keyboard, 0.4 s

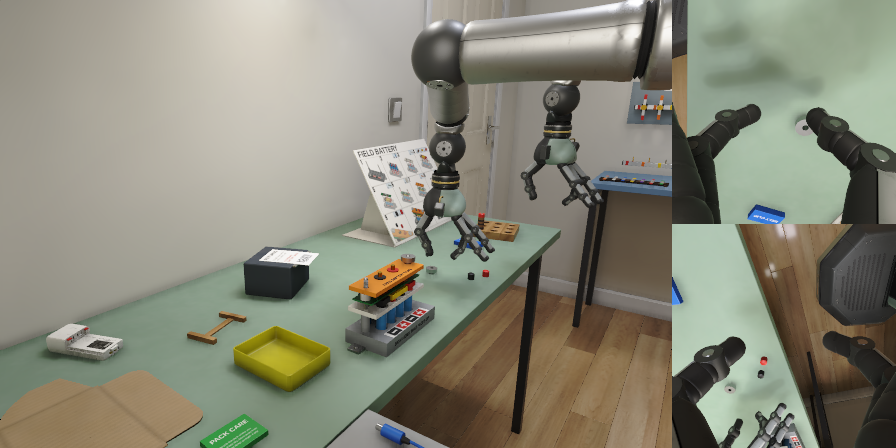R 512 252 1103, 0 100 1, 65 0 -76, 62, tips 0 -41 138, 23 102 129, 0 39 140, -23 101 131. L 237 349 1005, 0 100 -1, -91 1 41, 37, tips 0 28 145, 23 -96 135, 0 -27 146, -23 -102 129. Base. Camera 428, 0 27 96, 100 1 0

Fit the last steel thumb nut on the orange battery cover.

L> a2 f19 w42 q26
